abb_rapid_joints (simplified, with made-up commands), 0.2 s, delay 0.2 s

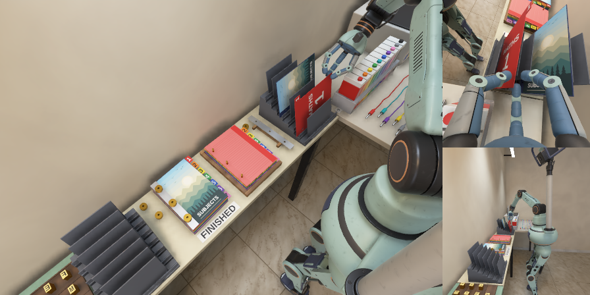R joints 55 54 75 32 90 -55, 363 -319 172, 7 74 -67, 98 -19 -10, 19, tips 0 -18 146, 15 9 147, -15 9 146. Torso joints 316. Base. Camera 59 434 803, 45 -35 -82, -68 -73 -6
MoveAbsJ [55.0,53.8,75.2,31.9,90.1,-55.3], v10, fine, tool0;
g_MoveTo 18.8;
Set_thumb [0.0,-17.8,146.5];
Set_index [15.1,8.7,146.7];
Set_middle [-14.7,8.7,146.4];
Set_torso [316.5];
Set_base [0.0,0.0,0.0];

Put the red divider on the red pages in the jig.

MoveAbsJ [55.2,54.4,75.9,31.9,89.0,-56.0], v20, fine, tool0;
g_MoveTo 19.1;
Set_thumb [0.0,-17.9,146.5];
Set_index [15.5,8.3,146.4];
Set_middle [-14.9,9.3,146.4];
Set_base [0.1,0.0,0.0];
